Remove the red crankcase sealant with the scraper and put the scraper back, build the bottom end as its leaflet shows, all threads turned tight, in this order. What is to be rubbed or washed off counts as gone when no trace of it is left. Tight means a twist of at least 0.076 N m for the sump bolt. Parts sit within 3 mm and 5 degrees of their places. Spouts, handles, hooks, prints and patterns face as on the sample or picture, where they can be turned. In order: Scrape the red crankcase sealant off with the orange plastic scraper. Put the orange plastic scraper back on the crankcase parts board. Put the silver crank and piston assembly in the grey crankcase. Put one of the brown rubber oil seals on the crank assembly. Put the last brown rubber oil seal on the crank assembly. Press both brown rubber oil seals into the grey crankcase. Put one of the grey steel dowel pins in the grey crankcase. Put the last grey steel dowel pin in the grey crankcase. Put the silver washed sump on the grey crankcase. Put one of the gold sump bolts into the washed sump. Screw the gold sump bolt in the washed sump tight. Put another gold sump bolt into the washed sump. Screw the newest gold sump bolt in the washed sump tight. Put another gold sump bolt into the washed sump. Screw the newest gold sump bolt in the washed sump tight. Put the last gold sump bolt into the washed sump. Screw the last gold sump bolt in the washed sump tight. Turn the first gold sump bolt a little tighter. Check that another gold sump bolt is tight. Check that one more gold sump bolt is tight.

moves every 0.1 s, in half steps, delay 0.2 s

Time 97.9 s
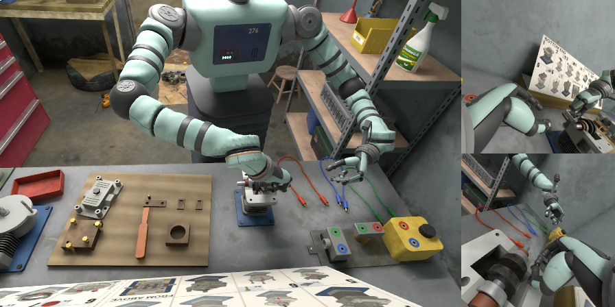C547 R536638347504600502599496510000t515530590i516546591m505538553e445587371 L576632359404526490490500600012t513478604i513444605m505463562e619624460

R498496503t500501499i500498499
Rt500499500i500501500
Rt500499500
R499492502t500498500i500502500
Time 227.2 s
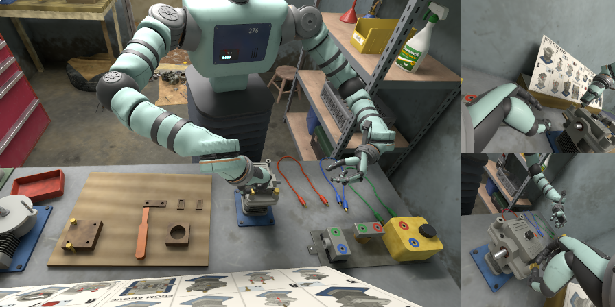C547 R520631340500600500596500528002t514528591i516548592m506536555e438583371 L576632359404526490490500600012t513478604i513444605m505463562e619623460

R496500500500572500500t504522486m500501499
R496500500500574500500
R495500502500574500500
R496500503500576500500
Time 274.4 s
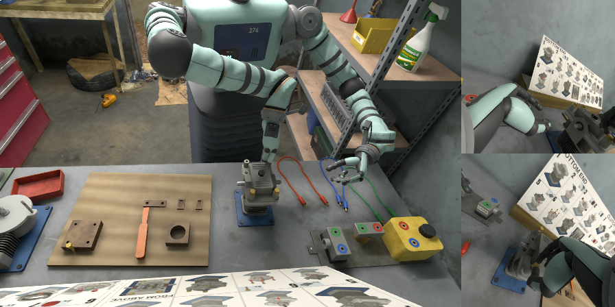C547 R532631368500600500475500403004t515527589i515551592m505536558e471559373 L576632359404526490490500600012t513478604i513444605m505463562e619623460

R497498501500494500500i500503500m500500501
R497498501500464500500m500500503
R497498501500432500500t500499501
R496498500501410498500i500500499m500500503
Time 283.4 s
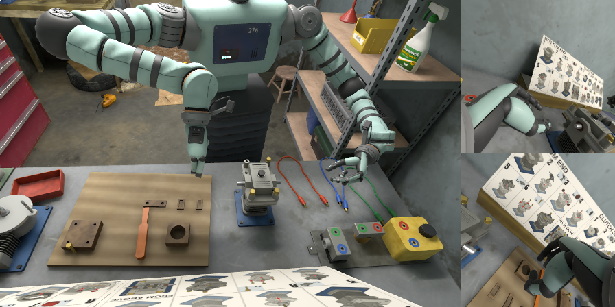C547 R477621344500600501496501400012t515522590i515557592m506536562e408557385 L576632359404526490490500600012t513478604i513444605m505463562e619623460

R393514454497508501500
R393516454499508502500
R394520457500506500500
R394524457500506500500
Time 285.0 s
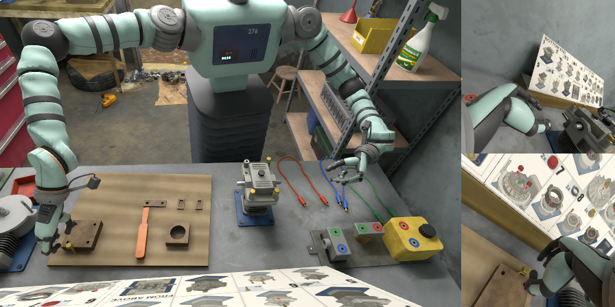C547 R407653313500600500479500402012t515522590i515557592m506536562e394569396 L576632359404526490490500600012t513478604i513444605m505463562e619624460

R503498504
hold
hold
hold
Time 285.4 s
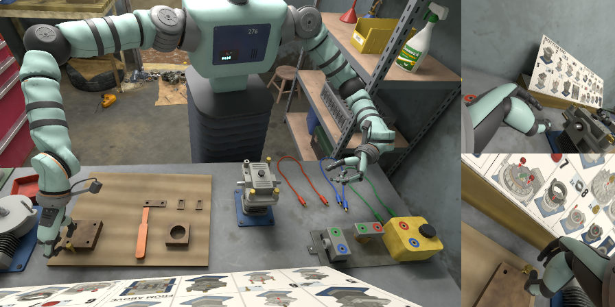C547 R408654313500600500479500402012t515522590i515557592m506536562e394570396 L576632359404526490490500600012t513478604i513444605m505463562e619624460

hold
R503496502
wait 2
R503498504
R503502504
R501510503500502500500
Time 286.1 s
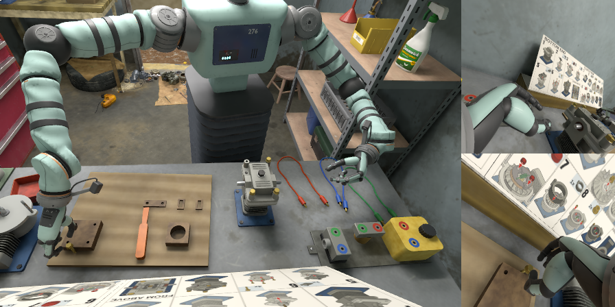C547 R408654313500600500479500402012t515522590i515557592m506536562e394570396 L576632359404526490490500600012t513478604i513444605m505463562e619624460

R499514502
R499512502500502500500
R501510503t500503500i500497500
R503506504t500505500i500495500
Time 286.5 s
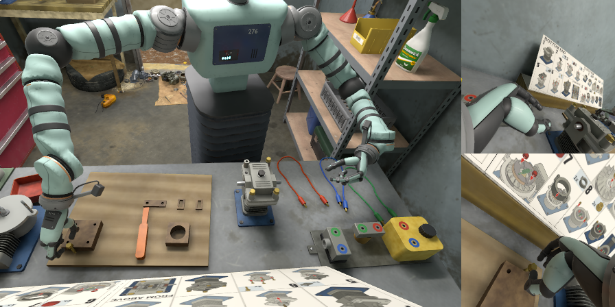C547 R408658313500600500478500402012t514522590i515557592m506536562e395572395 L576632359404526490490500600012t513478604i513444605m505463562e619624460

R501502503
Ri501495500
Ri501495500
Rt500501500i501495500
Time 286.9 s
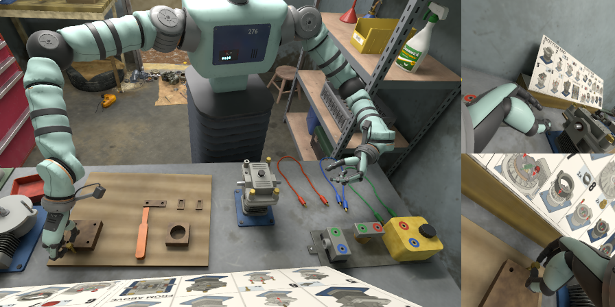C547 R408659313500600500478500402004t515527590i515551592m506536562e395573394 L576632359404526490490500600012t513478604i513444605m505463562e619624460

Ri500497500
Rt500500499i500499499
Rt500503498i500497497m500500498
Rt501505497i501495496m500500497
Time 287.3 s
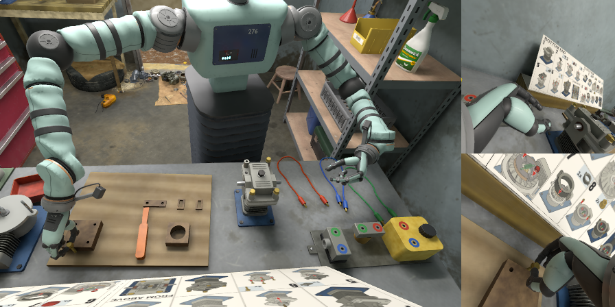C547 R408659313500600500478500402004t514526590i515549592m506536562e395573394 L576632359404526490490500600012t513478604i513444605m505463562e619624460

hold
Rt501506498i501494498m500500497
R501490503m500500497
R501480503
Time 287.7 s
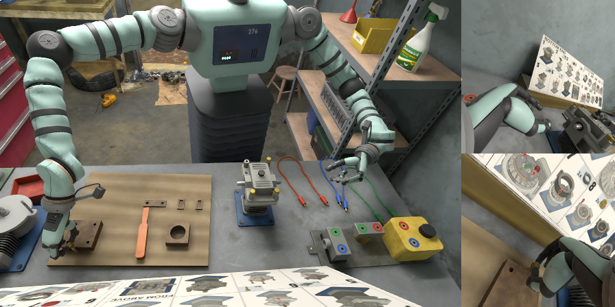C547 R408659313500600500478500402002t515527590i515548591m506536558e395573394 L576632359404526490490500600012t513478604i513444605m505463562e619624460

R503468504m500500497
R503456504500498500500
R504444505500492500500
R512436507500482500500m500500498
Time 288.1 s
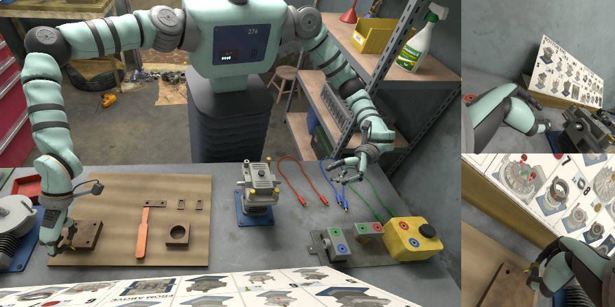C547 R408652313500600500479500402002t515527590i515548592m506537555e394570396 L576632359404526490490500600012t513478604i513444605m505463562e619624460

R524428514500470500500
R539422520500460500500
R557424530500452500500
R574428539501448498500m500501499
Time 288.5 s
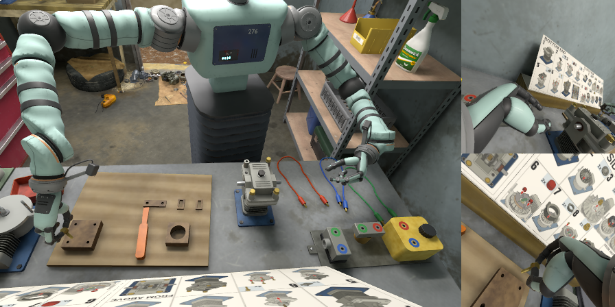C547 R415636316499600500504500400002t515527590i515548592m506537554e391562402 L576632359404526491490500600012t513478604i513444605m505463562e619624460

R588434543501446498500
R597442548501446498500
R604450551501446498500e504480500
R606456552500446500500e506488494
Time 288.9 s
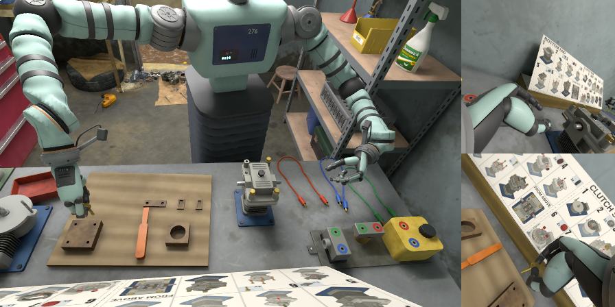C547 R434623325500600500543500410003t515527590i515548592m506537553e388557407 L576632359404526490490500600012t513478604i513444605m505463562e619624460

R608462553500446500500e512494484
R608470556503446499500e516500475
R611472555503446499500
R611476555503446499500
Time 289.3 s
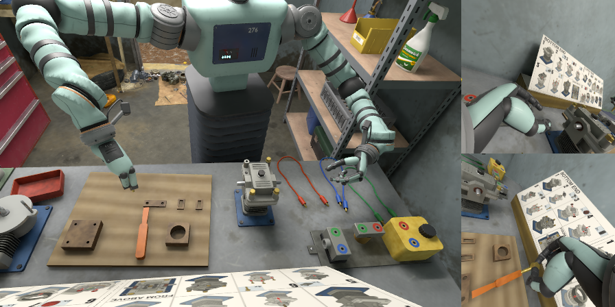C547 R457616337499600499575500434003t515527590i515548592m506537553e390555405 L576632359404526491490500600012t513478604i513444605m505463562e619623460

R611478555501446498500
R611482555501448498500
R613486556501448498500
R613488556501446498500
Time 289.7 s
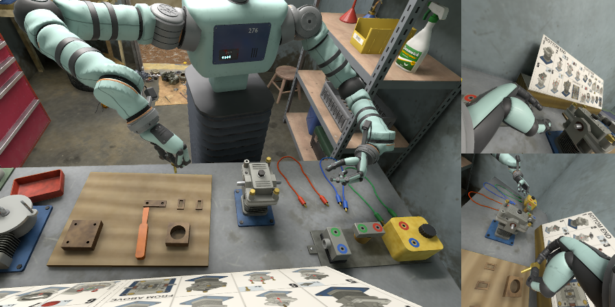C547 R478612347499600500593500464003t515527590i515548592m506537553e397556395 L576632359404526490490500600012t513478604i513444605m505463562e619623460

R609496554501446498500e571512439
R606502552501448498500
R598510550500448500500
R585520545500452500500
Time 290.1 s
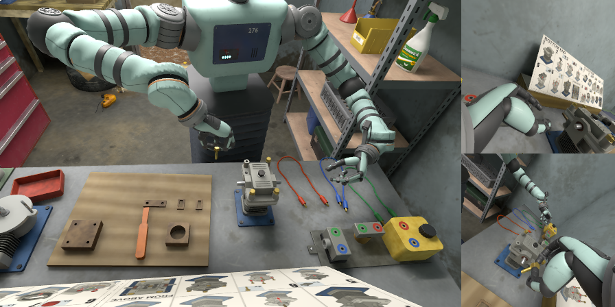C547 R502612359500600500600500505003t515527590i515548592m506537553e412559382 L576632359404526490490500600012t513478604i513444605m505463562e619623460

R561528534501462498500
R538532521501472498500
R516526512500484500500
R504516505498494499500
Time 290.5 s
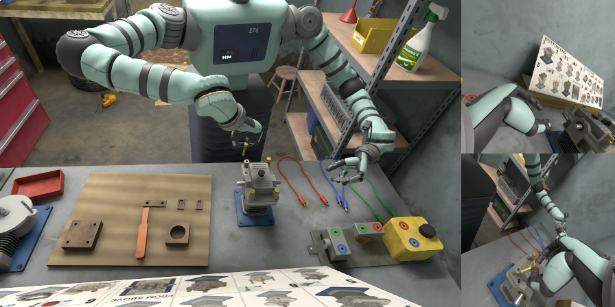C547 R517618366499600500594500534003t515527590i515548592m506537553e426566374 L576632359404526490490500600012t513478604i513444605m505463562e619623460

hold
R498500503
hold
hold
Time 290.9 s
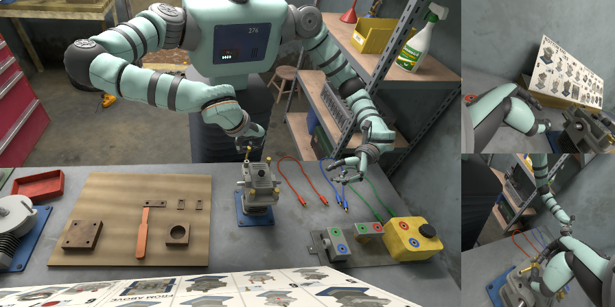C547 R518621367500600500593500537003t515527590i515548592m506537553e427568374 L576632359404526490490500600012t513478604i513444605m505463562e619623460

hold
hold
R497496501
R496498500
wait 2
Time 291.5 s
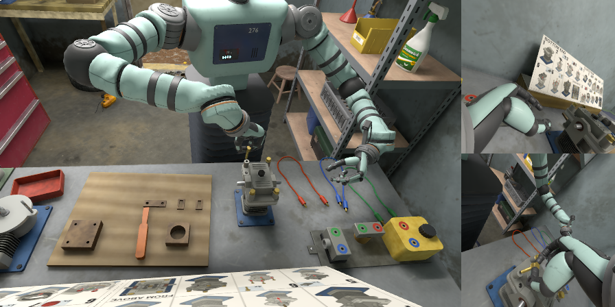C547 R517621366500600500593500537003t515527590i515548592m506537553e427568374 L576632359404526490490500600012t513478604i513444605m505463562e619623460

hold
R501498503499500497500
R501502503497500494500
R501508503495500493500
R501510503497500494500
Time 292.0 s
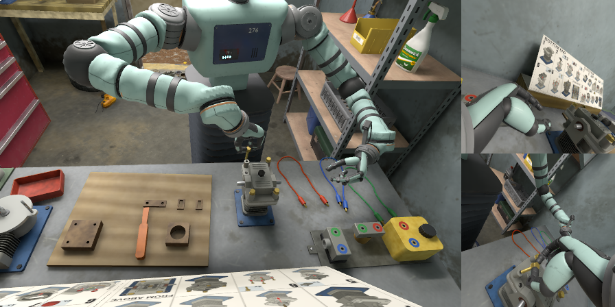C547 R518621366502600499593499537003t515527590i515548592m506537553e426569374 L576632359404526490490500600012t513478604i513444605m505463562e619623460

R499514502
R499518502
R498524503
R499526502
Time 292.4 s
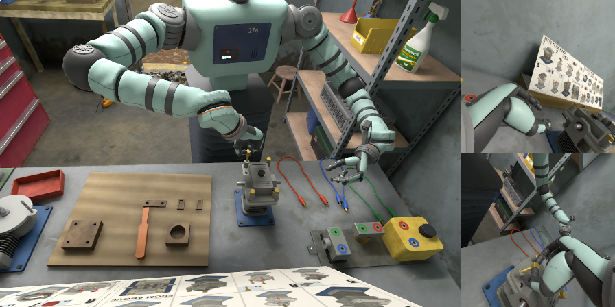C547 R518625366505600497593496537003t515527590i515548592m506537553e425572374 L576632359404526490490500600012t513478604i513444605m505463562e619623460

R499520502
R499514502498500499500
hold
R498500503
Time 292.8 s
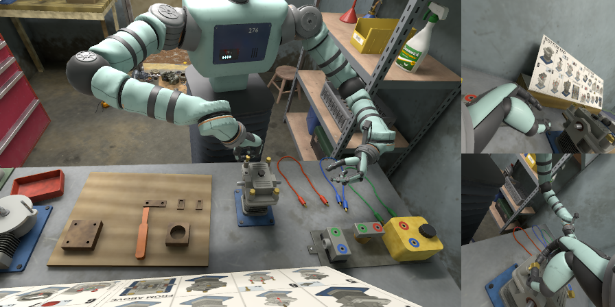C547 R518631366505600497593496537003t515527590i515548592m506537553e425575374 L576632359404526490490500600012t513478604i513444605m505463562e619623460

hold
hold
R496496503503532506500t500508497i502491495
R495494502508564511500t500509496i502490494e496452503
R495494502505582507500
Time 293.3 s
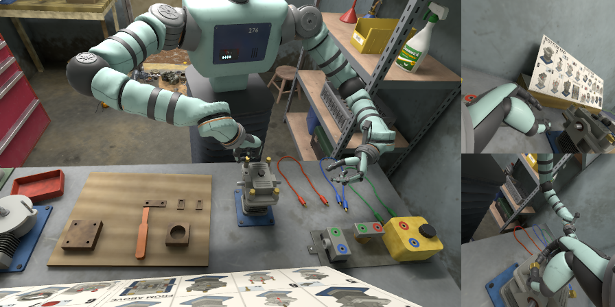C547 R518631366503600498596498528003t515528590i516548592m506537553e425573374 L576632359404526490490500600012t513478604i513444605m505463562e619623460

R494496503502590501500
R494496506501594498500
R495496504500600500500i502489493
R495496504498604499500
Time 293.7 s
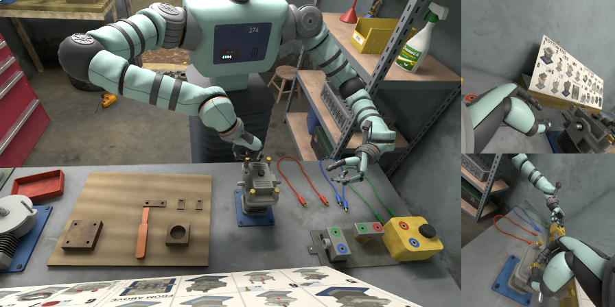C547 R517631366499600500593501463002t514528590i515549592m506537553e425565375 L576632359404526490490500600012t513478604i513444605m505463562e619623460

R497496505498606499500
R499496506498608499500
R499496506497608501500t502507497e606470483
R499496506497598501500t501503499i497494497
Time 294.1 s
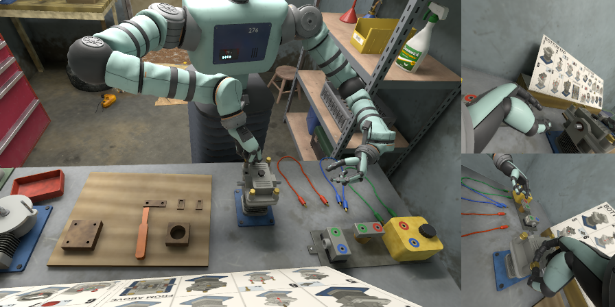C547 R516631366500600501539501408001t513529590i521548592m506537553e437565371 L576632359404526490490500600012t513478604i513444605m505463562e619623460

R500494504497586501500t501500500i499500500
R498494503497538501500t500499500i500501500
R498496503499470502500t500498500i501502500
R497498501500420500500t500497500i501502500
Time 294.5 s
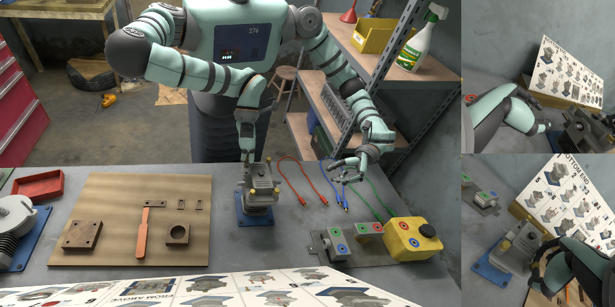C547 R517630367500600500484500401003t513528590i520549593m506537553e454558371 L577632359404526490490500600012t513478604i513444605m505463562e619623460

R496498500501396498500t500496500i501504500m500500501
R498498499501386498500t501498500i499505499m500499504
R500498500500382500500e408516522
R500496500498388499500i496502499m500500505
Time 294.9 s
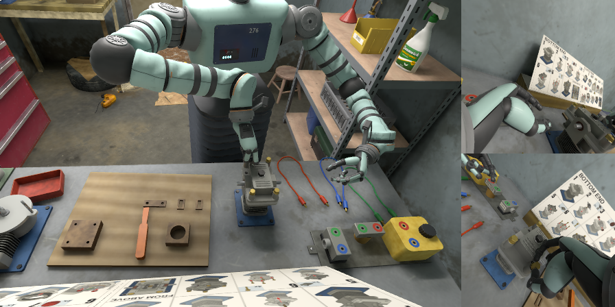C547 R517631367499600501553502415008t513524590i521553592m506537554e433567372 L576632359404526490490500600012t513478604i513444605m505463562e619623460

R502496501499398497500i496500500m500500505
R502496501502402497500t501500500i496500500m500500505
R503494499502406497500e496516500
R504494497501408498500i498500500m500500502
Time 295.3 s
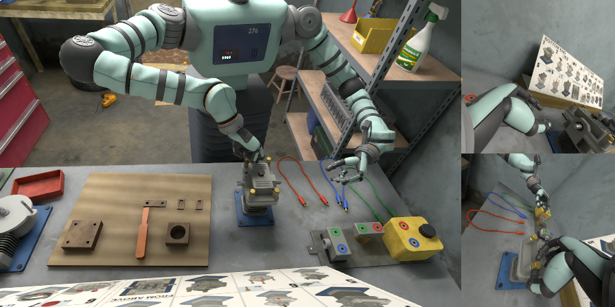C547 R517631367498600500598502479008t514525590i516555592m506537560e424566375 L576632359404526490490500600012t513478604i513444605m505463562e619623460

R502496501501410498500t500505500i499495500
R501496503501412498500i500495500
R500496504501458498500i501495500
R500496504501528498500i500500499
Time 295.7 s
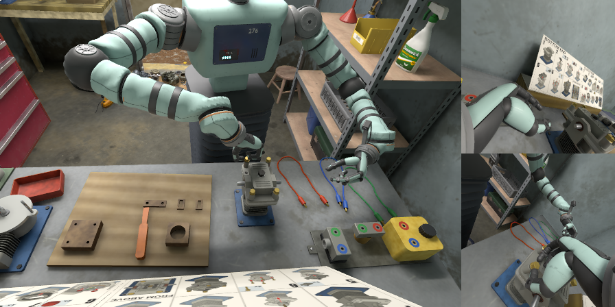C547 R517630366499600500589501545004t514528590i515552592m506536562e429574373 L576632359404526490490500600012t513478604i513444605m505463562e619623460

R496498503500574500500t500499499i500498498
R495498502497590501500t501503497i501495497m500500498
R496498503499592502500t502507496i502491496m500500497e489462508
R498498503500592500500t501507497i502490496
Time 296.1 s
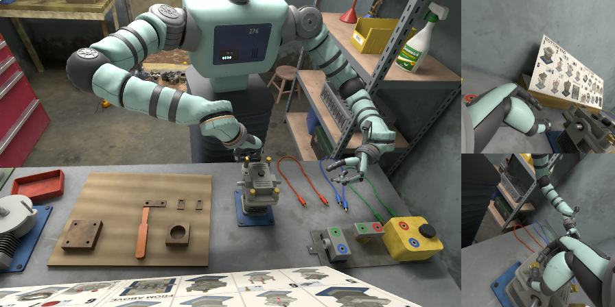C547 R517631366499600500600501505003t514528589i515551591m506537562e425568374 L576632359404526490490500600012t513478604i513444605m505463562e619623460

R498498503498594499500t501507497i502489495m500500497e505520496
R497498505498600499500m500500497
R498498503498610499500
R498498503498616499500m500500497
